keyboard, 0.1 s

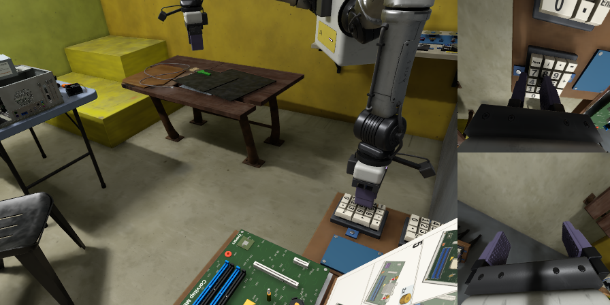R -135 251 1104, -1 100 -1, -20 1 98, 94. L 279 489 536, 0 100 -4, -56 -3 -83, 26. Base. Camera 1338, -4 54 84, 100 8 0

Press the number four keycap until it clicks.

L> r2 s4 k4
